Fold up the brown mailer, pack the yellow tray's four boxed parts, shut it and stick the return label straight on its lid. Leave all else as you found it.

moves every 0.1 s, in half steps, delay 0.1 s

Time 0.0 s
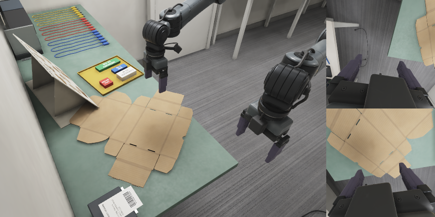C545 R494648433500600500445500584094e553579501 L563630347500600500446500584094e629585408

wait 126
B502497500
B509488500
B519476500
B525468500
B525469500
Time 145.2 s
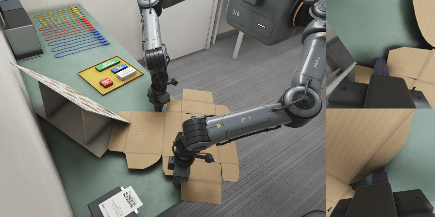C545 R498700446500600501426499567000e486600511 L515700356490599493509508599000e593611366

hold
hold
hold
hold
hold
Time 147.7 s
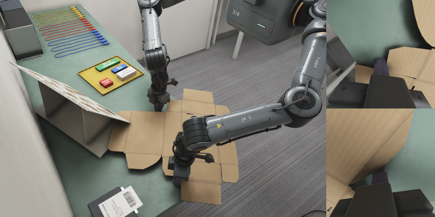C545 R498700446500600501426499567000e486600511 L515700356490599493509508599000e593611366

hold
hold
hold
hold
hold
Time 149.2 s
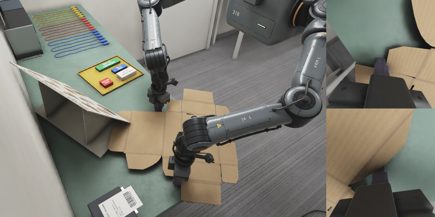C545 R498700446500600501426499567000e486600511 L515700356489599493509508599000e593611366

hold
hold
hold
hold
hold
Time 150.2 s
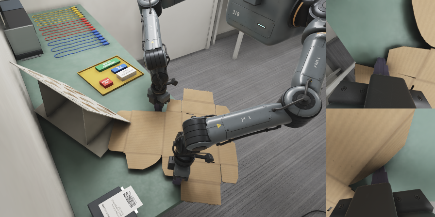C545 R498700446500600501426499567000e486600511 L515700356490599493509508599000e593611366

hold
hold
hold
hold
hold
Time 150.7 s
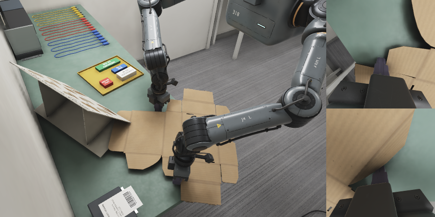C545 R498700446500600501426499567000e486600511 L515700356489599493509508599000e593611366

hold
hold
hold
hold
hold
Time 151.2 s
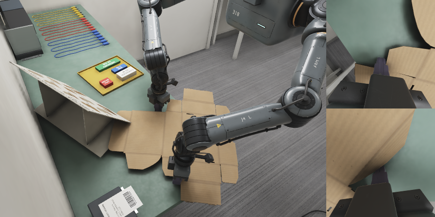C545 R498700446500600501426499567000e486600511 L515700356490599493509508599000e593611366

hold
hold
hold
hold
hold
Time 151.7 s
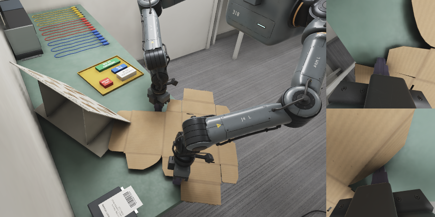C545 R498700446500600501426499567000e486600511 L515700356490599493509508599000e593611366

hold
hold
hold
hold
hold
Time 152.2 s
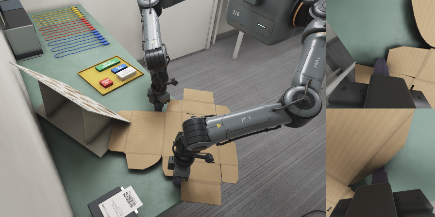C545 R498700446500600501426499567000e486600511 L515700356490599493509508599000e593611366

hold
hold
hold
hold
hold
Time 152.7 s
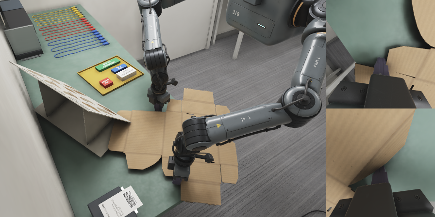C545 R498700446500600501426499567000e486600511 L515700356490599493509508599000e593611366

hold
hold
hold
hold
hold
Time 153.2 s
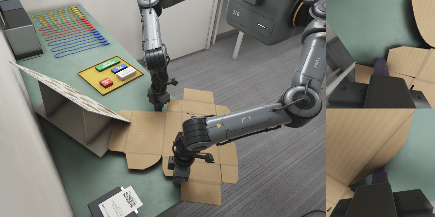C545 R498700446500600501426499567000e486600511 L515700356490599493509508599000e593611366

hold
hold
hold
hold
hold
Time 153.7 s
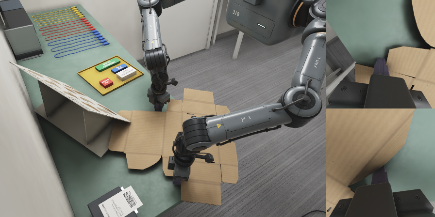C545 R498700446500600501426499567000e486600511 L515700356490599493509508599000e593611366

hold
hold
hold
hold
hold
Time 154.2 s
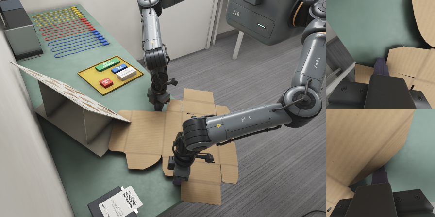C545 R498700446500600501426499567000e486600511 L515700356490599493509508599000e593611366

hold
hold
hold
hold
hold
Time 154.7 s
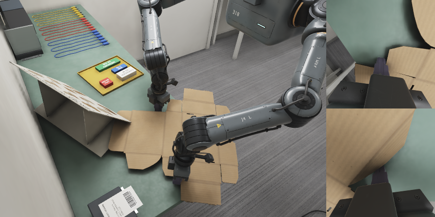C545 R498700446500600501426499567000e486600511 L515700356489599493509508599000e593611366

hold
hold
hold
hold
hold
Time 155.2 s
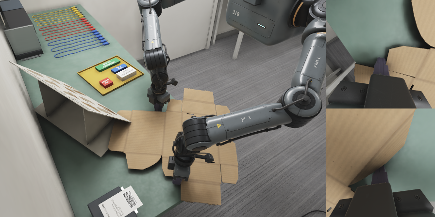C545 R498700446500600501426499567000e486600511 L515700356490599493509508599000e593611366

hold
hold
hold
hold
hold
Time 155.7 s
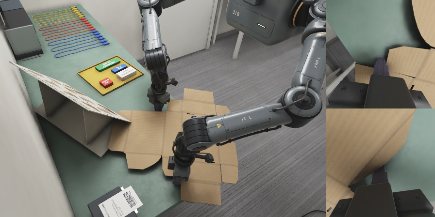C545 R498700446500600501426499567000e486600511 L515700356489599493509508599000e593611366

hold
hold
hold
hold
hold
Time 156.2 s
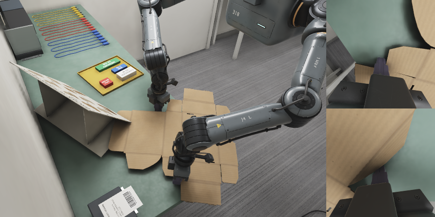C545 R498700446500600501426499567000e486600511 L515700356490599493509508599000e593611366

hold
hold
hold
hold
hold
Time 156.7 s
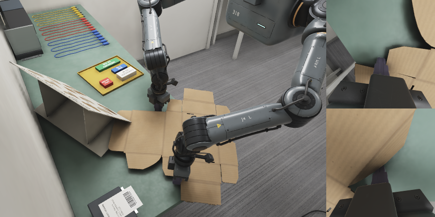C545 R498700446500600501426499567000e486600511 L515700356490599493509508599000e593611366

hold
hold
hold
hold
hold
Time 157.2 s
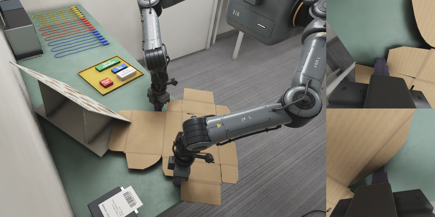C545 R498700446500600501426499567000e486600511 L515700356490599493509508599000e593611366

hold
hold
hold
hold
hold
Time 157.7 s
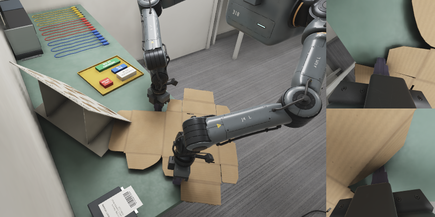C545 R498700446500600501426499567000e486600511 L515700356490599493509508599000e593611366

hold
hold
hold
hold
hold
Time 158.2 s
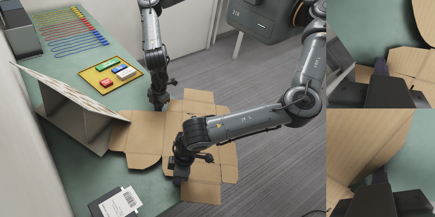C545 R498700446500600501426499567000e486600511 L515700356489599493509508599000e593611366

hold
hold
hold
hold
hold
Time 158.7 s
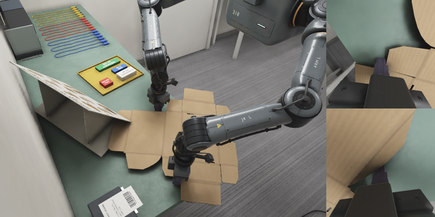C545 R498700446500600501426499567000e486600511 L515700356489599493509508599000e593611366

hold
hold
hold
hold
hold
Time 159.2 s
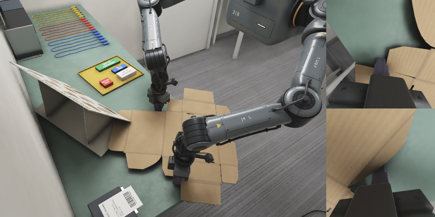C545 R498700446500600501426499567000e486600511 L515700356490599493509508599000e593611366

hold
hold
hold
hold
hold
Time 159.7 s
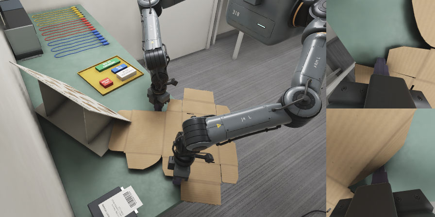C545 R498700446500600501426499567000e486600511 L515700356490599493509508599000e593611366

hold
hold
hold
hold
hold
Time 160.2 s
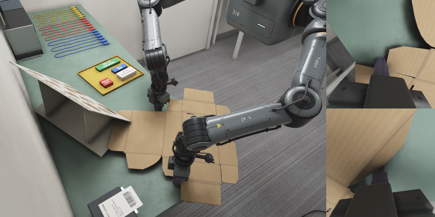C545 R498700446500600501426499567000e486600511 L515700356489599493509508599000e593611366

R497502496 L500504500
R501502498e499494497 L498502499500500500500
R502502501500502500500 L496502498499500502500
R504500502 L496502500
R505500503501500498500 L496502500499500502500
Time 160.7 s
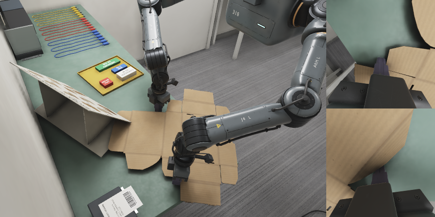C545 R498700446500600501426499568000e486599511 L515700356489599493509508599000e593611366

R504500500 L496502500498500504500
R504500500 L496502500
R506500501501500498500
R505500503
R505500503
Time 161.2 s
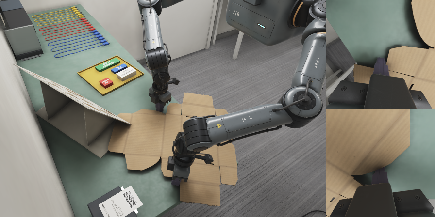C545 R500700448502600502426500568000e486600511 L514700355488599492509509599000e593611366

R505500503
R505498504501500498500
R503498504
hold
hold
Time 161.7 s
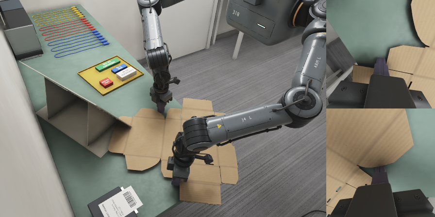C545 R501700448502600503426500568000e486600511 L514699355488599492509510599000e593611366

hold
hold
R498500504
hold
hold
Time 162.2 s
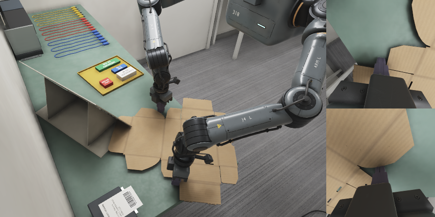C545 R501700448502600503426500568000e486600512 L514700355488599492509510599000e593611366

hold
hold
hold
hold
hold
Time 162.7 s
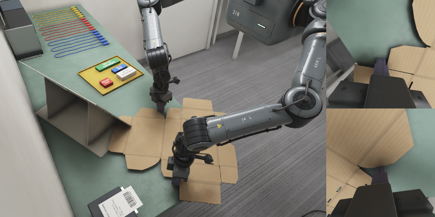C545 R501700448502600503426500567000e486600512 L514699355488599492509510599000e593611366

hold
hold
hold
hold
hold
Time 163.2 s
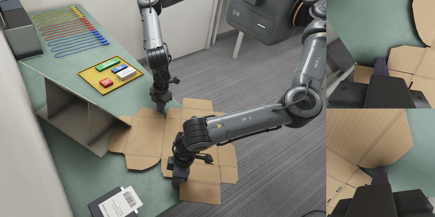C545 R501700448502600503426500568000e486600512 L514699355488599492509510599000e593611366

hold
hold
hold
hold
hold
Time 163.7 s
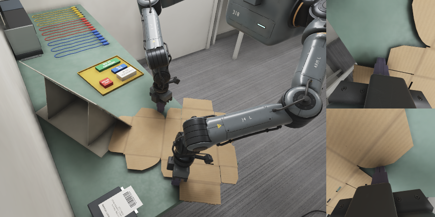C545 R501700448502600503426500567000e486600511 L514699355488599492509510599000e593611366

hold
hold
hold
hold
hold
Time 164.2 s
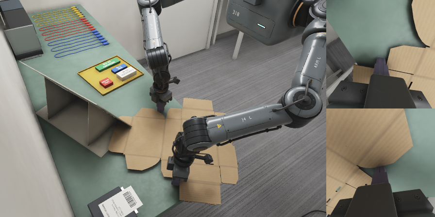C545 R501700448502600503426500568000e486600512 L514699355488599492509510599000e593611366

hold
hold
hold
hold
hold
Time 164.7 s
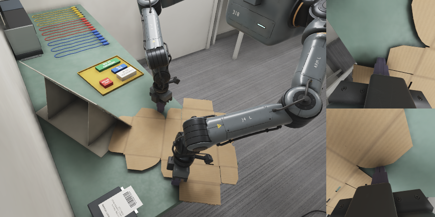C545 R501700448502600503426500568000e486600512 L514699355488599492509510599000e593611366

hold
hold
hold
hold
hold
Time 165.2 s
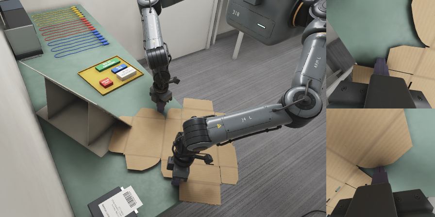C545 R501700448502600503426500568000e486600512 L514699355488599492509510599000e593611366

hold
hold
hold
hold
hold
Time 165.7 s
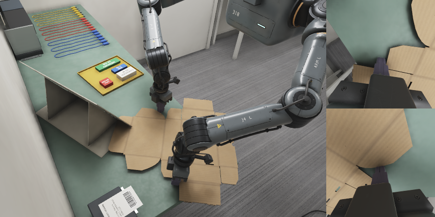C545 R501700448502600503426500568000e486600512 L514699355488599492509510599000e593611366

hold
R498472499
R495448496496500503500
R481450480486498511500
R470466466478496518500
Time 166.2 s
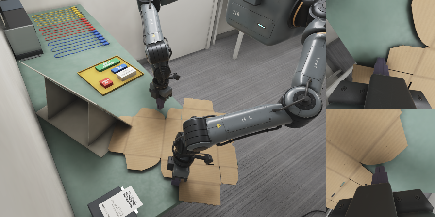C545 R499691446499600498426501567000e484596514 L514699355488599492509510599000e593611366

R463482458474496521500
R462490455472494522500e495496520
R462494455471494524500e495496520
R460494454471494524500
R460494454471494524500
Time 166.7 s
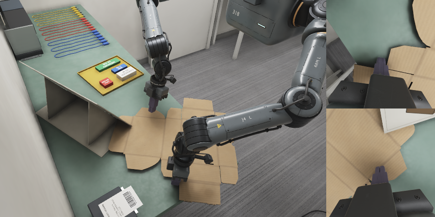C545 R487688432477592468422502562000e482595519 L514699355488599492509510599000e593611366

R462494455471496524500
R464492454471496524500
R462492455471494524500e499508515
R459494456471494524500e500506509
R460498454471494524500e503510499
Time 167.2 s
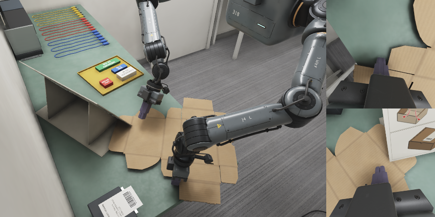C545 R477686420462575446419501559000e482597523 L514699355488599492509510599000e593611366

R465510463479496516500
R471522473489498510500
R475530479
R480532486
R488520492
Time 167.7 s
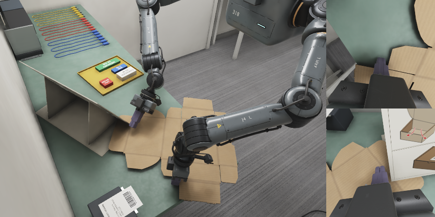C545 R469691412457566438418500557000e484602519 L514699355488599492509510599000e593611366

hold
hold
hold
hold
hold
